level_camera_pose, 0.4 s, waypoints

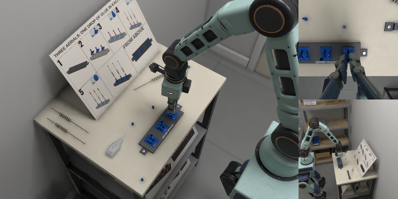R 80 1021 644, 0 100 0, 34 0 94, 8. Base. Camera 1084, 0 83 55, 100 0 0
R520755411500600500534500594008 B500500500

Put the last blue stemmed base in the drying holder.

R520757411501600500535500594000
